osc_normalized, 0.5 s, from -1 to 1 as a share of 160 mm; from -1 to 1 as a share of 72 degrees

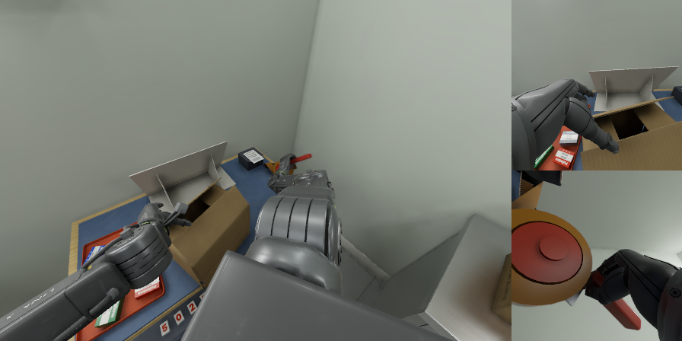R 161 -836 989, -53 -80 -28, 56 -59 58, 16, tips 14 25 104, 15 54 105, 3 53 105, -10 52 102, -23 50 91. L 384 -257 1178, 2 -60 -80, -98 14 -14, 61, tips 13 11 103, 13 -89 104, 5 -36 62, -8 -34 56, -18 -33 50. Base. Head -69 41. Camera 83 -84 1572, 27 -70 -66, -93 -36 0

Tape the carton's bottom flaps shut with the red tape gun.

[0.040, -0.067, 0.192, -0.202, 0.045, 0.209, 0.98, 0.000, 0.000, 0.000, 0.000, 0.000, 0.000, 0.000, 0.000, 0.000, 0.000, 0.000, 0.000, 0.000, 0.000, 0.000, 0.000, 0.000, 0.000, 0.000, 0.000, 0.000, -0.52, 0.000, 0.000, 0.000, 0.000, 0.000, 0.000, 0.000, 0.000, 0.000, 0.000, 0.000, 0.000, 0.000, 0.000, 0.000, 0.000, 0.000, 0.000, 0.000, 0.000]
